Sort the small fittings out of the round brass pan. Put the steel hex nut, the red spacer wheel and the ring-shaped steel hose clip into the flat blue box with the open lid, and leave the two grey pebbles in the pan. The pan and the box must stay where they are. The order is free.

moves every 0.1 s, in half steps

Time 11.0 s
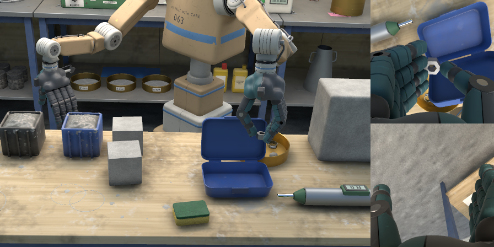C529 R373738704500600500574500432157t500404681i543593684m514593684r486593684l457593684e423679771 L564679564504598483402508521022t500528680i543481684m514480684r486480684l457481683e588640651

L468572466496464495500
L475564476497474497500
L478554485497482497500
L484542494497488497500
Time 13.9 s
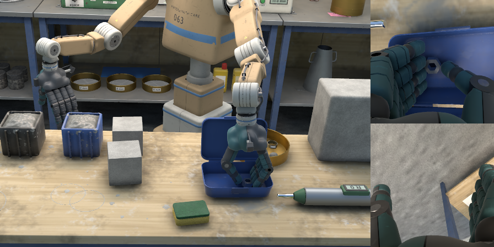C529 R373737704500600500573500432157t500404681i543593684m514593684r486593684l457593684e423679771 L557714557510598486401511501029t500531680i543476684m514476684r486476684l457476684e566647649

Lt500507501r500495500
hold
L500496511t500505501
hold
hold
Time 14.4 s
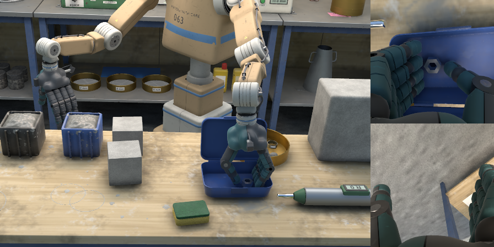C529 R373737704500600500573500432157t500404681i543593684m514593684r486593684l457593684e423679771 L557714557510598486401511501039t500536680i543471684m514471684r486471684l457471684e566647649

L505480511500502500500
L509460511500508500500t500499500i500504500m500504500r500504500l500504500
L523438512502518499500t500491500i500506500m500506500r500506500l500506500
L535422516502528499500t500488500i500506500m500506500r500506500l500506500
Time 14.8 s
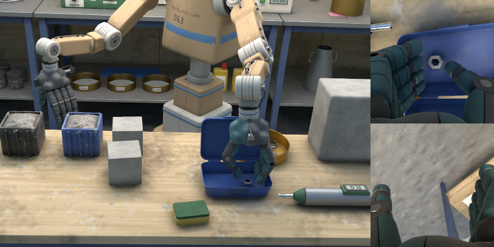C529 R373737704500600500574500432157t500404681i543593684m514593684r486593684l457593684e423679771 L559707557510599486401511508036t500536681i543474684m514474684r486474684l457474684e570647649

L545410520504542498500t500497499i500502499m500502499r500502499l500502499
L554404525504552498500t500494498i500504499m500504499r500504499l500504499
L556402530506562498500t500496500i500501500m500501500r500501500l500501500
L557404537505568496500t500496499i500501500m500501500r500501500l500501500
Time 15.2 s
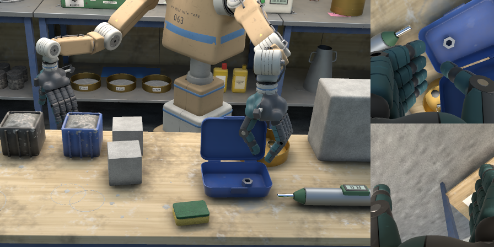C529 R373737704500600500573500432157t500404681i543593684m514593684r486593684l457593684e423679771 L569687561506599485411512545025t500529680i543478683m514478683r486478683l457478683e585642650

L555412546506576493500t500492498i500502499m500502499r500502499l500502499
L551422554508582492500t500498500i500499500m500499500r500499500l500499500
L540436563509584490500t500498500i500501500m500501500r500501500l500501500
L530448570508586488500t500501502i500499501m500499501r500499501l500499501
